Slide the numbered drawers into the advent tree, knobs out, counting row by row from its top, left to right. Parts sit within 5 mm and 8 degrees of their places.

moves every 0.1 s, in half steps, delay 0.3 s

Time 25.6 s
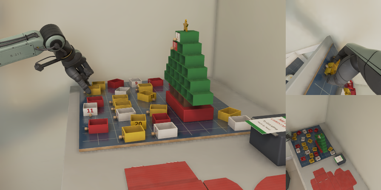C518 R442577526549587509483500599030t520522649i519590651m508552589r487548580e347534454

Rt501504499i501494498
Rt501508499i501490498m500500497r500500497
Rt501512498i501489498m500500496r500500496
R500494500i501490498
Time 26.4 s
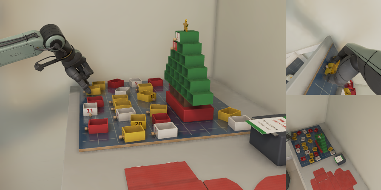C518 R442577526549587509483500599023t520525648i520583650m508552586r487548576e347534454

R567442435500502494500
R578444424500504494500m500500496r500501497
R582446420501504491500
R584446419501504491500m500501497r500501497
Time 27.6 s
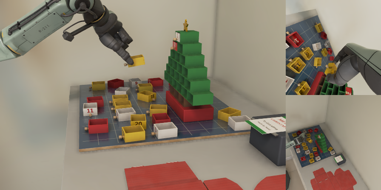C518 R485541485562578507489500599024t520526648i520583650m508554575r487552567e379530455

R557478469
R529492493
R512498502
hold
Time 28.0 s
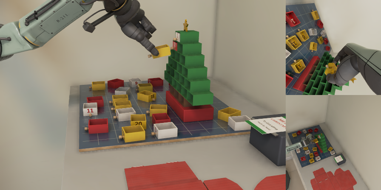C518 R504531470567574506491499600024t520526648i520583650m508554575r487552567e396523448

hold
R498502501499500498500
hold
hold
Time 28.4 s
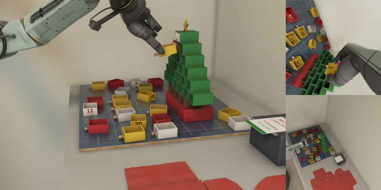C518 R508530469567574506492500600024t520526648i520583650m508554575r487552567e399521448

R510496503
R519496503501502502500
R518498502
R512498502
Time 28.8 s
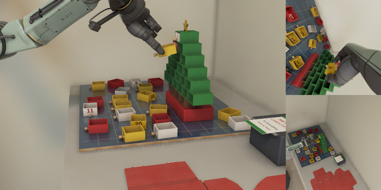C518 R508530469568573505492500600024t520526648i520583650m508554575r487552567e399521448

R505504507
R501510508499500503500
R505506507500498504500
R513496501500496506500
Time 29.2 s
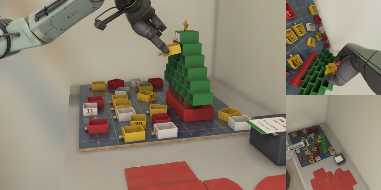C518 R512530470567574505493500600024t520526648i520583650m508554575r487552567e402520448

R523488497498492516500
R531484496496488523500
R538486498496486523500
R537490500497488519500
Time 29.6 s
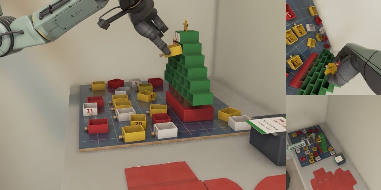C518 R513530471563577506491500600024t520525648i520583650m508554575r487552567e404518448

R522492502500494511500
hold
hold
hold
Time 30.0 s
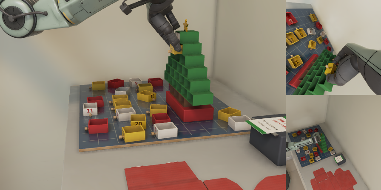C518 R520528471550586509481500598024t520525648i520583650m508554575r487552567e420506446

Rt500508499i501493499
Rt500503500i500497500
Rt500499500i500501500
hold
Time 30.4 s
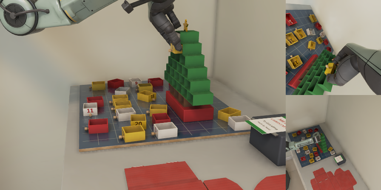C518 R520528471550586510481500598024t520525648i520583650m508554575r487552567e422504446

Rt500499500
Rt500499500i500501500
Rt500497500i500503500
hold
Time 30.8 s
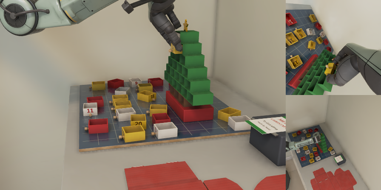C518 R520528471550586510481500598027t520524649i520585650m508554575r487552567e422504446

Rt500498500m500500501r500499501
Rt500501500i500502500m500499506r500498506
R497500499m500497509r500496508
R481500495m500499510r500497508
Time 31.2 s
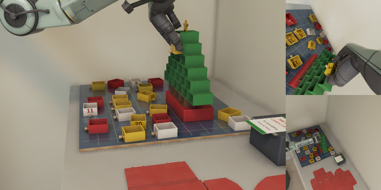C518 R520528471550586510481500598030t519521649i520587650m508554575r487552567e422504446

R464502495498498501500i500501500m499500507r500499506
R457508506m499501505r500500504
R463516521r500500503
R478516532m500500502r500500502
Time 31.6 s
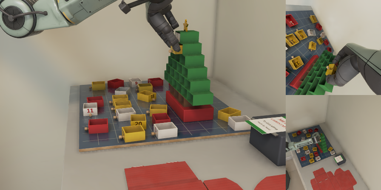C518 R518528470550586510481500598029t520522649i520589650m508552585r487548576e420506446

R495512536
R510506526
R522500511m500500501
R523496504
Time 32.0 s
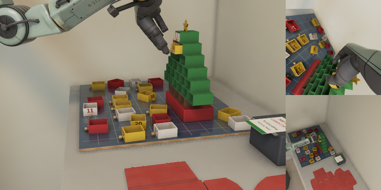C518 R511531475549586509481500598030t520522649i520590650m508552589r487548579e414511448

R516498502
R512498502
R508500503
hold
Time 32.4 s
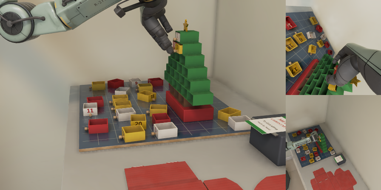C518 R515531478549587509481500598030t520522649i520590650m508552589r487548580e417509450

R500500500
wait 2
R481500497
R463504500
R459518523
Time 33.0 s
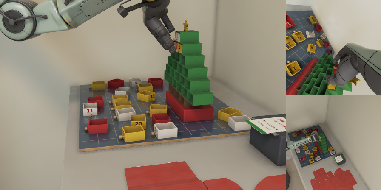C518 R516531478549587509481500598030t520522649i520590650m508552590r487548580e418508450

R463532553
R467546575500502500500
R470552587
R471554591500502500500
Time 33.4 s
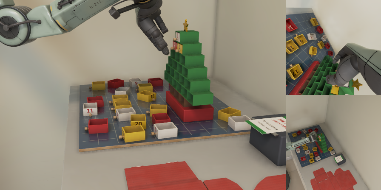C518 R510533480549586510481500598030t520522649i520590650m508552590r487548580e413512451

R471552591500502500500
R473552590500502500500
R473554590502502499500
R475556589502502499500
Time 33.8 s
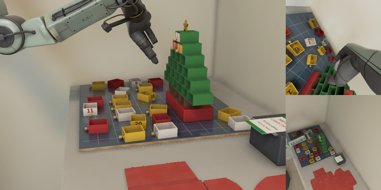C518 R503544498549587508482501598030t520522649i520590650m508552590r487548580e404519459

R474558588500502500500
R476556581502502499500
R482554568
R488540539
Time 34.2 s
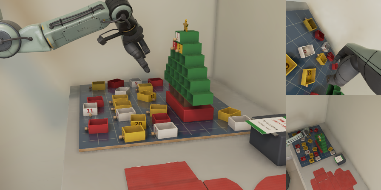C518 R497556518549587507484501599030t520522649i520590650m508552590r487548580e397522466

R496524512
R502510499
hold
hold
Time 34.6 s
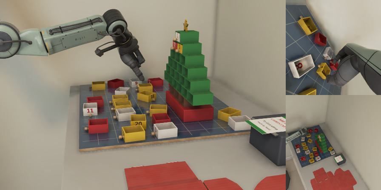C518 R493567532549587507485500599030t520522649i520590650m508552590r487548580e393523471

R500500500
R500502500
R500516500500502500500
R501530502
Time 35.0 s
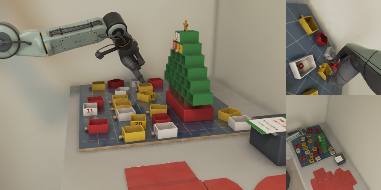C518 R493569533550587508485500599030t520522649i520590650m508552590r487548580e393523470

R498532501
R500528500
R500520500
R500512500
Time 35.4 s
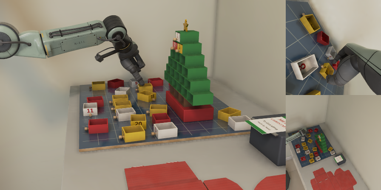C518 R493572533549587507486500599030t520522649i520590650m508552590r487548580e393523470

R500506500
hold
hold
R500502500t500502500i500498500
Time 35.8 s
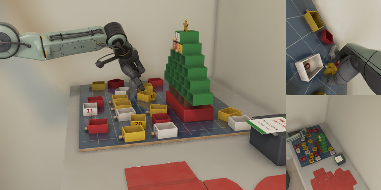C518 R493577533550586507486500599030t520522649i520590650m508552590r487548580e393523470

Rt500505500i500495500
Ri500495500
Rt500504500i500495500
Rt499500500i500498500
Rt500504499i500495499m500500499r500500499
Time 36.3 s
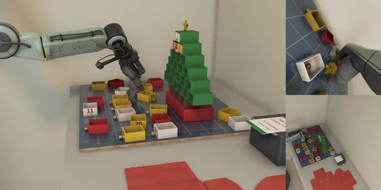C518 R493578533550587507486500599027t520524649i520589650m508552590r487548580e393523470

Rt501508498i501491498m500500496r500500496
R500496500t501510498i501490498
R500480500m500500496r500500496
R499462496t501510498i501490498m500500496r500500497
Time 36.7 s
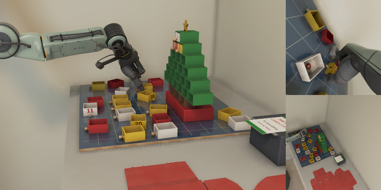C518 R493578533550587507486500599024t519526649i520586650m508552589r487548580e393523470

R500448483499500498500m500500496r500500497
R504440466500502496500m500500496r500500497
R506440444502502493500t500509499m500500496r500501497
R507444426501502491500
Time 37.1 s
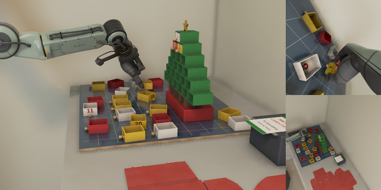C518 R493573533550586507486500599022t520527648i520585650m508552584r487548575e392524470

R509446419500504489500m500500496r500501497
R511448418502504488500
R511450418501504487500
R513450418499504487500t501510498m500502499r500501498
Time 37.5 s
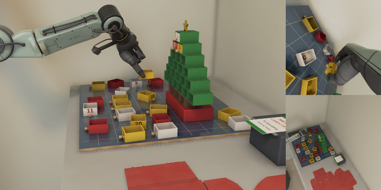C518 R494561523554584507487500599022t520527648i520585650m508552580r487549571e390525466

R514452417500504489500
R518452420501502491500
R521460434499502492500r500501499
R525470454500502494500
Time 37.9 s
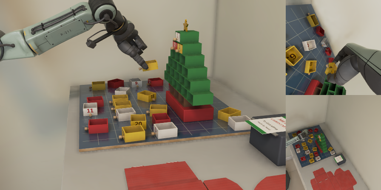C518 R497548503563578506490500599023t519527649i520585650m508553576r487550569e387527460

R523484478
R520494496
R512500502
hold
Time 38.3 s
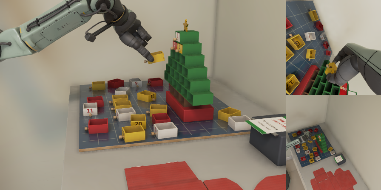C518 R501539489567574506491500600023t520527648i520585650m508554576r487551567e390526455

hold
hold
R510498503
R519496503
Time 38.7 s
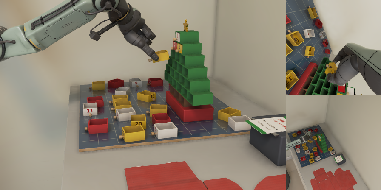C518 R505538487567574506492500600023t520527648i520585650m508554576r487551567e393525455

R516498502
R509502501
R504504505
R503508507500500500500
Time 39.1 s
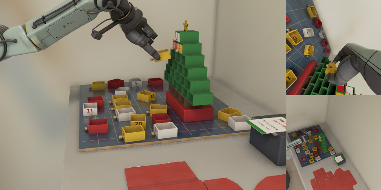C518 R507538488568573506492500600023t520527648i520585650m508554576r487551567e395524455

R506504504500498504500
R513496501498498507500
R523488497498494516500
R529486497497488525500
